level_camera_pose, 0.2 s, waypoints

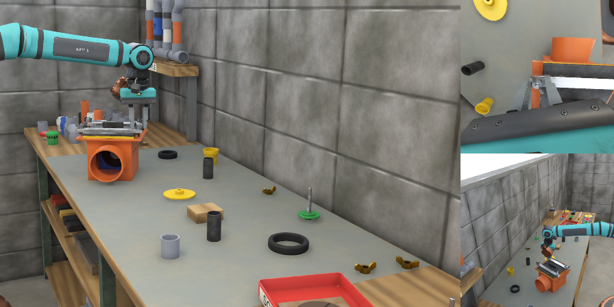R -295 361 1837, 0 100 0, -96 0 -29, 30. Camera 547, 1 24 97, 100 -2 0
R426590709500600500404500471030

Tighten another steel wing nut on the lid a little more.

R426590709500600500404500471048
